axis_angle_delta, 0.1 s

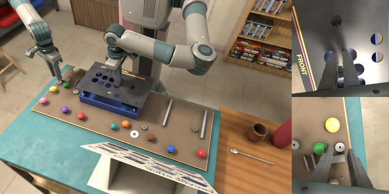R 568 -301 73, 0 0 -100, -30 -95 0, 32. L 535 33 131, -1 1 -100, 100 1 -1, 10. Base. Camera 1128 319 825, -62 -15 -77, -32 94 8

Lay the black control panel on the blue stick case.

right position: 0.0 0.0 0.0; rotation: -0.86 -0.50 -0.07 0.2
left position: 0.0 -1.2 -0.8; rotation: -0.91 -0.38 -0.17 0.5; gripper: 0.0
base: 0.0 0.0 0.0
